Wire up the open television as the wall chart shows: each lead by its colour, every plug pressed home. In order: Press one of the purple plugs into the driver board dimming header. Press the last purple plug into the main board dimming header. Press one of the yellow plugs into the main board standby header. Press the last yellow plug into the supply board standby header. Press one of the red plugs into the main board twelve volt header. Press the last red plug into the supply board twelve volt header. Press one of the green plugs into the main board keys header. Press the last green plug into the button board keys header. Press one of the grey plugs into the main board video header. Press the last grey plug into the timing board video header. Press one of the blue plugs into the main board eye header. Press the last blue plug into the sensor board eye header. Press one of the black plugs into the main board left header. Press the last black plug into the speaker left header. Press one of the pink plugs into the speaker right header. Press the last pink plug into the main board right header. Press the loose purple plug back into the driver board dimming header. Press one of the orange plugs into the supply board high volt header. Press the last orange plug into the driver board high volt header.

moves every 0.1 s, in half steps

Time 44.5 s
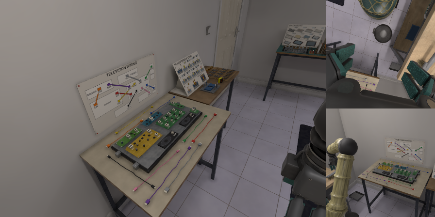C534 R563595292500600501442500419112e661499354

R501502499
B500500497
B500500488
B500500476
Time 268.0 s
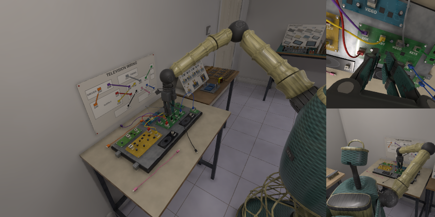C534 R501644467500600499560501580019e604546508

R510386489500492500500
R505392482500478500521
R505402472500458500500
R509426457501438497500
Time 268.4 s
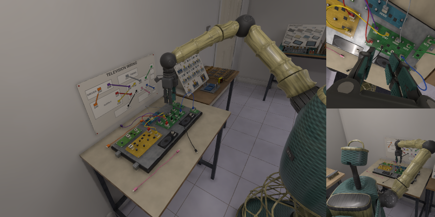C534 R502622462499600500539501592040e611539507

R517456440501422497500
R521482428499412498500
R526494425498408501500
R531500425498408501500
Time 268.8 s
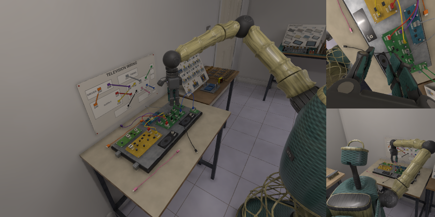C534 R508618447500600500474500596040e610540507

R535500426497408499500
R538498427499408498500
R541500429500410500500
R544500432497410499500
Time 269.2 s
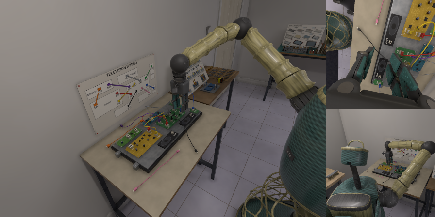C534 R516618431500600501418499557040e608543508

R545498434497408499500
R545504439497410499500
R546514440497410499500
R546530445493416499500
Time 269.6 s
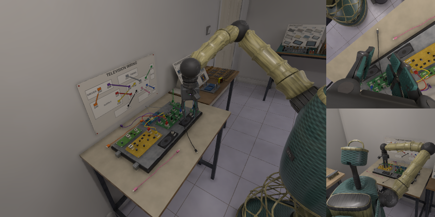C534 R527620418500600500400500491040e605546508

R543552448483430496500
R535570452470450491500
R528584455458472484500
R522592462449490479500
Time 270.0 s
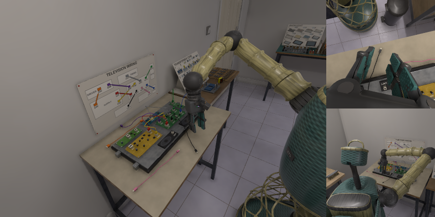C534 R534636407511597477409501459040e601560514

R518594470446498478500
R511590484448502477500
R504580494448502477500
R501564502456502480500
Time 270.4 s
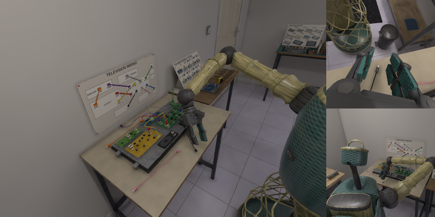C534 R536654404526579444409500458040e601585523

R498542505470504487500
R497524503483504492500
hold
hold
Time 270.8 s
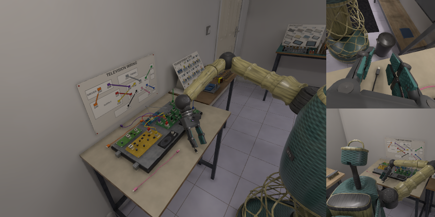C534 R536658405529571436409500459040e602594526

R500500500500500500500
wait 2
R498506496508502503483
R497512497517504508500
R496516495525506511500
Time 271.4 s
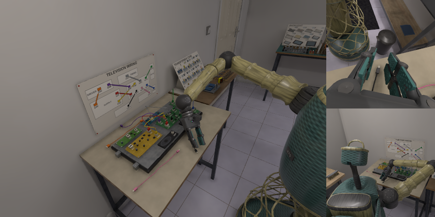C534 R535660405526575439408500460023e601592525

R494520496526508510500
R496526495521506508500
R497530497513502505500
R499528498
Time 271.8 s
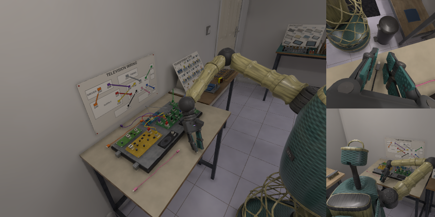C534 R534666404519585451407500464023e598586522

R500522500
R502512499
hold
R500500500
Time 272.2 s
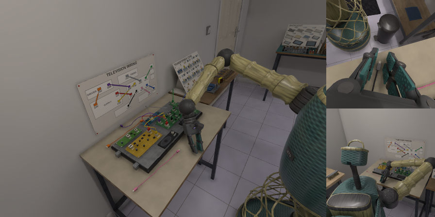C534 R534669404519585451407500464023e597588522

hold
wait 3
R501500497500502500485
hold
hold
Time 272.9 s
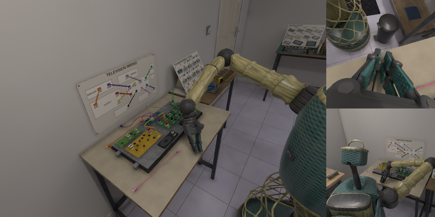C534 R534669404519585451406500465009e597587522

hold
R500498500
R498486501501498502500
R495466502503496503495
R485438511513492505495
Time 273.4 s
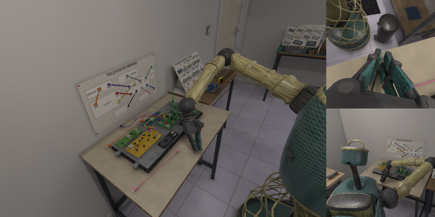C534 R534666405518586452407499464009e598586522

R472414521523486507495
R458402534532480514500
R446398546539476518500
R436396554540472522500
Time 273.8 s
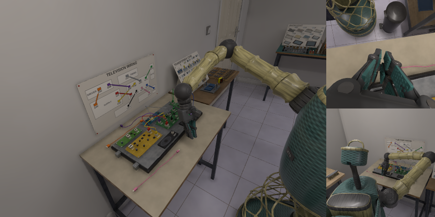C534 R525645412514595474413499451009e596570516

R429396562538472522500
R427402567531472521500
R428412569523472518500
R430450568514472511500
